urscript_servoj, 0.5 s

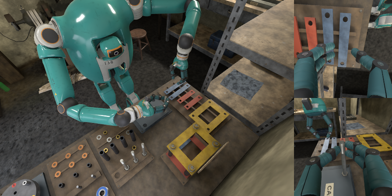R joints 45 26 -31 84 106 -52 23, 500 58 120, 8 98 -20, 100 -9 0, 7, tips 0 -13 146, 12 11 146, -12 11 147. L joints 70 75 -67 117 -93 72 -123, 413 239 79, 4 -14 -99, -100 0 -4, 36, tips 0 27 146, 12 -26 147, -12 -26 147. Torso joints 475. Base. Camera 794 -251 705, -49 34 -80, 62 79 -5
servoj([0.7808, 0.4579, -0.5340, 1.4696, 1.8550, -0.9025, 0.4024]) # right
rq_move(241) # right
set_thumb([0.000, -0.013, 0.146]) # right
set_index([0.012, 0.011, 0.146]) # right
set_middle([-0.012, 0.011, 0.147]) # right
servoj([1.2287, 1.3175, -1.1728, 2.0367, -1.6226, 1.2517, -2.1505]) # left
rq_move(183) # left
set_thumb([0.000, 0.027, 0.146]) # left
set_index([0.012, -0.026, 0.147]) # left
set_middle([-0.012, -0.026, 0.147]) # left
set_torso([0.475])
set_base([0.000, 0.000, 0.0000])

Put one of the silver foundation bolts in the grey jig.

servoj([0.7788, 0.4553, -0.5339, 1.4648, 1.8560, -0.9035, 0.3963]) # right
rq_move(218) # right
set_thumb([0.000, -0.019, 0.146]) # right
set_index([0.012, 0.017, 0.147]) # right
set_middle([-0.012, 0.017, 0.147]) # right
set_thumb([0.000, 0.027, 0.145]) # left
